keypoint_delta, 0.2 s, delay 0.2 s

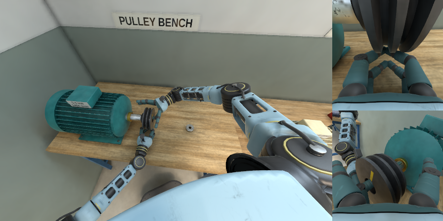R -113 496 356, -83 20 -52, -55 -31 77, 112, tips 19 -93 114, 19 80 125, -19 81 123, -19 -14 124. L -104 617 344, 17 11 98, 99 2 -17, 0, tips 18 1 129, 19 -9 131, -19 -5 130, -19 5 130. Base. Head -22 52. Camera 1483, 0 79 61, 100 0 0

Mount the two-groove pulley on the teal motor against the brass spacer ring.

R495497500504500498501504497t500500500i500500500m500500500r500505499 L500497499502498500493497501t501483490i500532479m500529479r500470480 B500500500
